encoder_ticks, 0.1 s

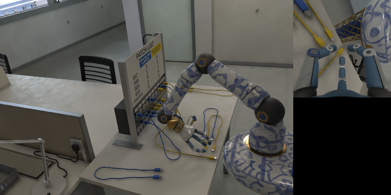R joints 26 59 32 101 152 -84 77, 331 -36 61, -78 -9 -62, -40 83 39, 34, tips 0 -25 147, 21 12 147, -22 13 147. Torso joints 561. Base. Camera 69 1019 938, 41 -78 -47, -91 -41 -12
2342,2724,2411,3192,3782,1096,2929,34,0,-25,147,21,12,147,-22,13,147,561,0,0,2048

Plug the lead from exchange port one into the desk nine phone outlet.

2340,2734,2405,3191,3776,1107,2930,34,0,-25,147,21,12,147,-22,13,147,561,0,0,2048
